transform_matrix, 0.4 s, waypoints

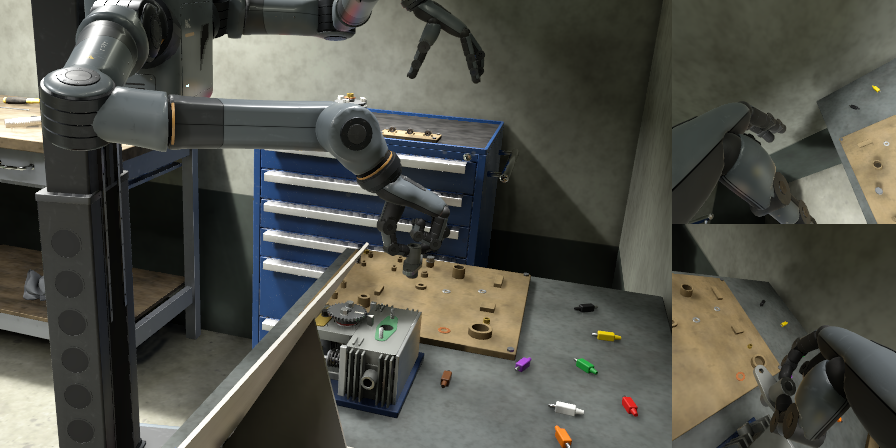R 565 -409 143, 5 2 -100, 96 26 5, 7, tips 17 29 107, 25 60 109, 6 45 63, -14 43 56. L 606 -13 362, 0 0 -100, -100 0 0, 96, tips 17 13 122, 29 -106 123, 6 -107 125, -18 -107 121. Base. Camera 523 -1417 522, -7 95 -32, 99 9 4
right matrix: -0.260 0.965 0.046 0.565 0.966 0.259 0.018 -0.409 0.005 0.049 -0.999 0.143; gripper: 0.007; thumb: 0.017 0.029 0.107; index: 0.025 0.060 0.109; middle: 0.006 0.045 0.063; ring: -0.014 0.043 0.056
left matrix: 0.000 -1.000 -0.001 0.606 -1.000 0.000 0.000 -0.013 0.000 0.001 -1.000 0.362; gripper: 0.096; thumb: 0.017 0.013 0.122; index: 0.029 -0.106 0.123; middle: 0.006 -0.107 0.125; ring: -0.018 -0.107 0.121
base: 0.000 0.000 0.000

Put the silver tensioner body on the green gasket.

right matrix: -0.240 0.970 0.046 0.538 0.971 0.241 0.005 -0.490 -0.006 0.045 -0.999 0.128; gripper: 0.000; thumb: 0.019 0.039 0.103; index: 0.024 0.049 0.103; middle: 0.006 0.044 0.064; ring: -0.013 0.043 0.056
left matrix: 0.000 -1.000 -0.001 0.606 -1.000 0.000 0.000 -0.012 0.000 0.001 -1.000 0.362
